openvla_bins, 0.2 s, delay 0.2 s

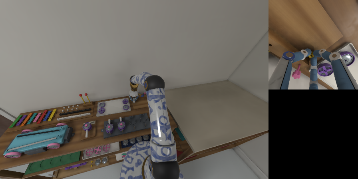R -4 112 898, -1 76 65, -87 31 -38, 9, tips 0 -15 146, 8 4 143, -12 9 146. Base. Camera 1485, 0 -75 -66

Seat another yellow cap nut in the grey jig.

129 130 126 128 128 128 0 128 128 128 128 128 128 128 128 128 128 128 128
